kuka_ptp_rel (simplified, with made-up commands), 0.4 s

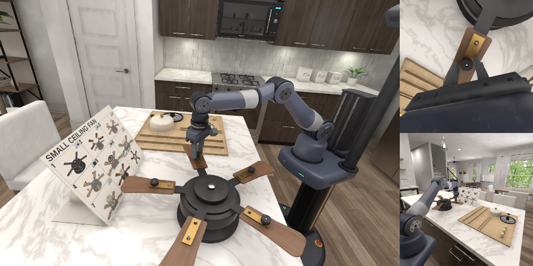R joints 4 62 30 0 89 -127, 700 -45 143, -1 1 -100, 84 55 0, 37. Torso joints 560. Base. Camera 992 588 614, -37 -80 -47, -92 39 7

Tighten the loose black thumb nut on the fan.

PTP_REL {A1 -0.10, A2 0.31, A3 -0.57, A4 -0.36, A5 0.59, A6 -20.99}
GRIP(17.9)
